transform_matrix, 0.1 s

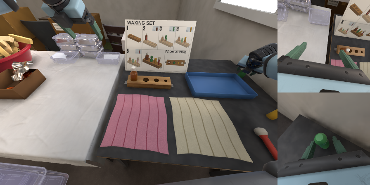R 672 -718 45, 38 -56 -73, -83 -56 0, 57. L 692 163 265, 48 -13 -87, -26 -97 0, 110. Base. Camera 239 -8 398, 67 -7 -74, -10 -100 0
right matrix: 0.411 -0.827 0.384 0.672 -0.604 -0.563 -0.565 -0.718 0.683 0.000 -0.730 0.045; gripper: 0.057
left matrix: 0.837 -0.260 0.481 0.692 -0.224 -0.965 -0.133 0.163 0.499 0.004 -0.867 0.265; gripper: 0.110
base: 0.000 0.000 0.000

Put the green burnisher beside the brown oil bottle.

right matrix: 0.411 -0.827 0.384 0.672 -0.603 -0.563 -0.565 -0.718 0.684 0.001 -0.730 0.045
left matrix: 0.837 -0.261 0.481 0.692 -0.224 -0.965 -0.133 0.163 0.499 0.004 -0.867 0.265
